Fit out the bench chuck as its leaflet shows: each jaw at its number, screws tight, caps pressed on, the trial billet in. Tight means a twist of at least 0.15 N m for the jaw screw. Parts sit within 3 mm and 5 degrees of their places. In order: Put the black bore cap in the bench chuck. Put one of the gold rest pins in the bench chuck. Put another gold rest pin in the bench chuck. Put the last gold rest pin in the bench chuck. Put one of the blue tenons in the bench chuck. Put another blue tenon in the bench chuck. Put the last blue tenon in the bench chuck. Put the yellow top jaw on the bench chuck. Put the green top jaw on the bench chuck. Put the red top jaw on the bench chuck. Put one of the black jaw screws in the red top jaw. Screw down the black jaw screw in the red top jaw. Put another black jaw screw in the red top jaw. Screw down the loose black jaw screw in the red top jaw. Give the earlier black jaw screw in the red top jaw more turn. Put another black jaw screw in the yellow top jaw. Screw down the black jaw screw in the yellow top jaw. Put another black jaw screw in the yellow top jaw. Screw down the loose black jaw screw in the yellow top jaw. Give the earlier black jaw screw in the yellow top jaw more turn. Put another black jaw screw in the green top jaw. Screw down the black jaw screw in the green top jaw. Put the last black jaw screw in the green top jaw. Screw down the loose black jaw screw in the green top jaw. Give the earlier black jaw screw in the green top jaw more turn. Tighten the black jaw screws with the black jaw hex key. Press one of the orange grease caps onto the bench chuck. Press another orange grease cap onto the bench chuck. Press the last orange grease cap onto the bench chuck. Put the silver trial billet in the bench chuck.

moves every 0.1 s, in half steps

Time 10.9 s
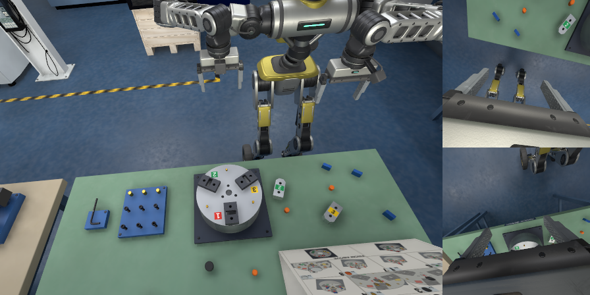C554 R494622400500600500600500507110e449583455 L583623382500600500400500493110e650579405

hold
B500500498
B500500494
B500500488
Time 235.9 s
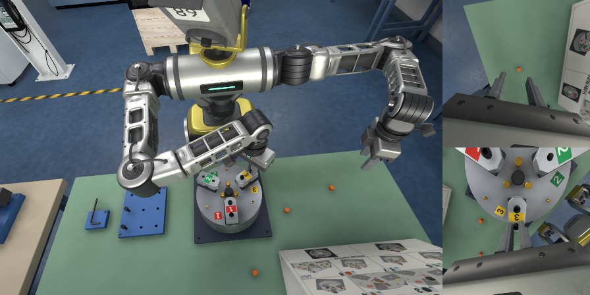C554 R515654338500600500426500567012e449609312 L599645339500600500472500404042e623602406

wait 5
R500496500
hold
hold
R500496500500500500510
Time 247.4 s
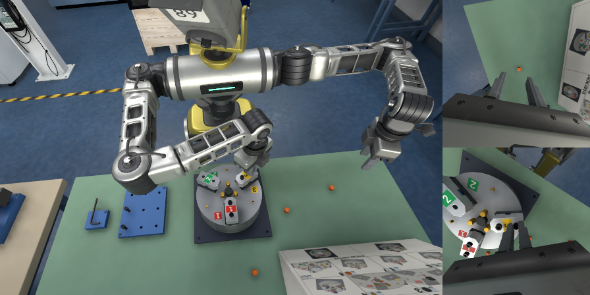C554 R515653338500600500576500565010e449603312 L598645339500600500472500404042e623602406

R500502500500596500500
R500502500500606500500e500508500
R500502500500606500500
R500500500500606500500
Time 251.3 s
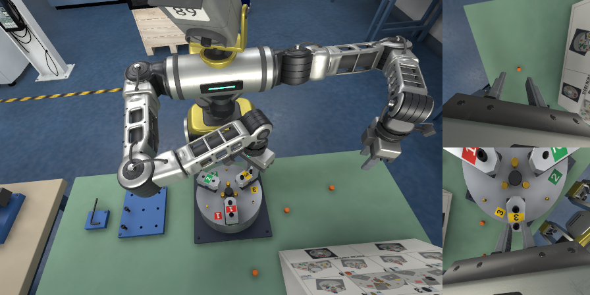C554 R515654338500600500426500567020e449609312 L599645339500600500472500404042e623601406

R500488500500416500500
R500486500500398500500
R500490500500398500500
R499496497500398500500
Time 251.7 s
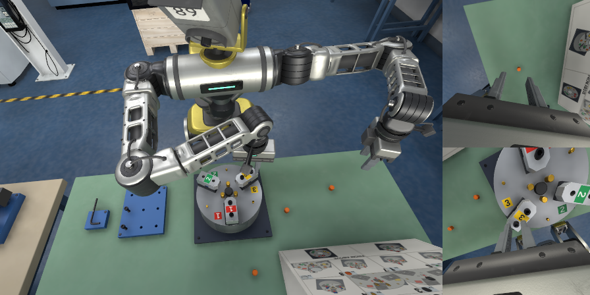C554 R515651338500600500400500499020e449606312 L599645339500600500472500404042e623601406

R495500496500398500500
R491500495500398500500
R489500494500398500500
R490500492500398500500
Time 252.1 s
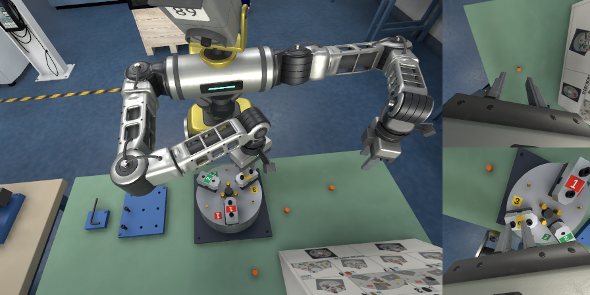C554 R514651337500600500428500431020e447605311 L599645339500600500472500404042e623601406

R490500492500396500500
R488500492500396500500e485506499
R486500491500398500500 Le500508500
R486500491500398500500
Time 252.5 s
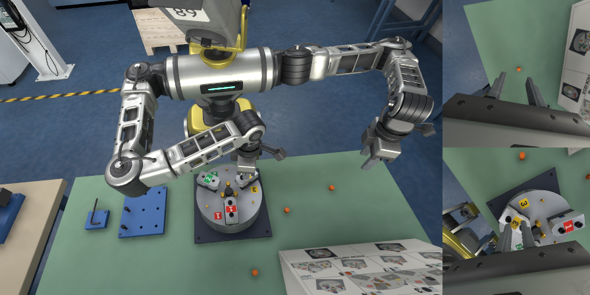C554 R511651335500600500496500400020e444606311 L599645339500600500472500404042e623602406

R488500492499398502500
R490500492499398502500
R490500492500398500500
R492500493502398501500
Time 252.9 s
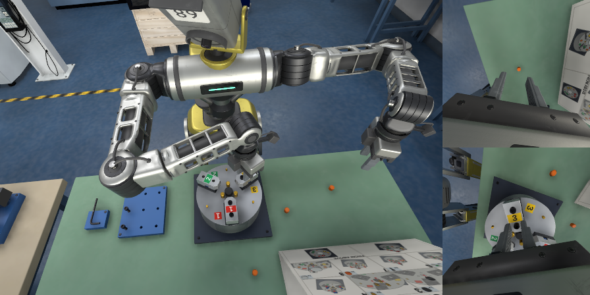C554 R509651333500600500566500425020e441605311 L599645339500600500472500404042e623602406

R495500496500398500500
R496504499500398500500
R498506499500396500500
R500508500500396500500
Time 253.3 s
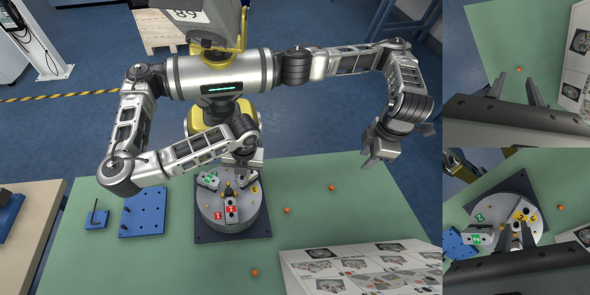C554 R508652333500600500600500491020e440605311 L599645339500600500472500404042e623602406

R500510500500402500500
R500510500499424502500
R500506500500452500480
R500502500500476500500
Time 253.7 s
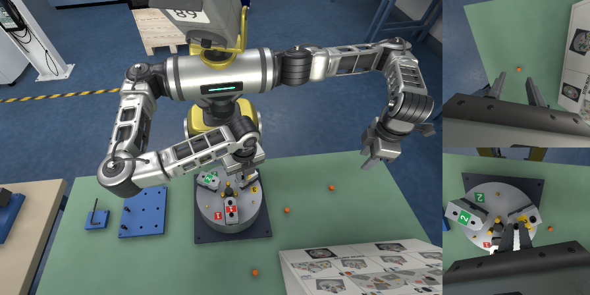C554 R508654333500600500592500539012e440606311 L599645339500600500472500404042e623602406

hold
hold
R500500500500508500500
R500500500500544500500
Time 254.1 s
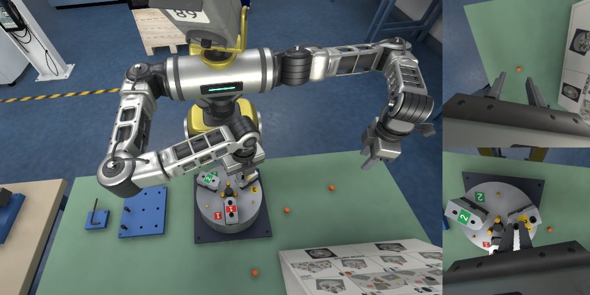C554 R508654333500600500594500535012e440606311 L599645339500600500472500404042e623602406

R500500500500584500500
R500500500500602500500
R500500500500604500500
R500500500500606500500
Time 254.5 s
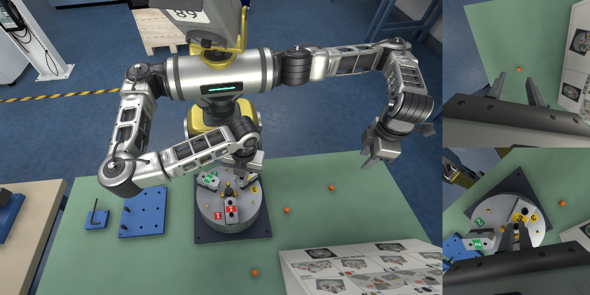C554 R508654333500600500593500462012e440606311 L599645339500600500472500404042e623602406

R500500500500606500500
R500500500500606500500
R500500500500606500500
R500500500500606500500
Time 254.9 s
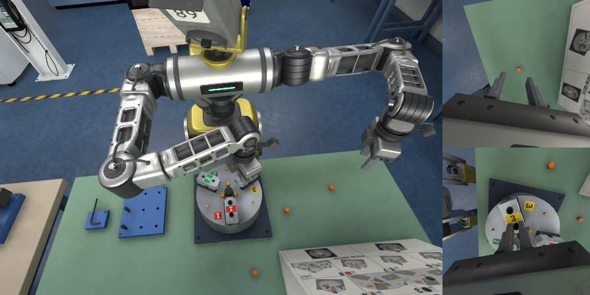C554 R508654333500600500539500408012e440607311 L599645339500600500472500404042e623602406

R500500500500606500500
R500500500500606500500
R500500500500606500500
R500500500500606500500
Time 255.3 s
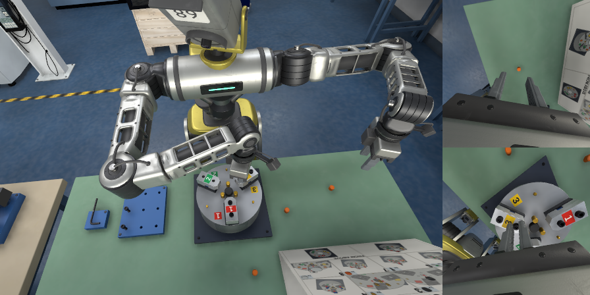C554 R508654333500600500462500407012e440608311 L599645339500600500472500404042e623602406

R500500500498606499500e504510501
R500500500498606499500
R500500500500606500500
R500500500502606501500e496484499
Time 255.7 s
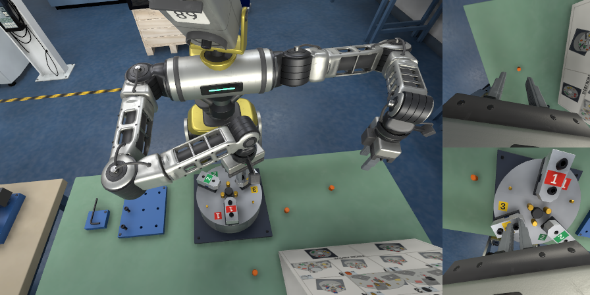C554 R508654333500600500408500461012e440609311 L598645339500600500472500404042e623603406

R500500500500608500500e501472498
R500500500500608500500
R500500500500606500500
R500500500500606500500
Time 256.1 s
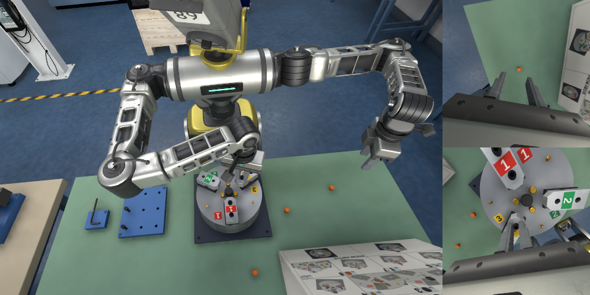C554 R508654333500600500407500538012e440606311 L598645339500600500472500404042e623603406

R500500500500600500500
R500500500500564500500
R500500500500524500500
hold
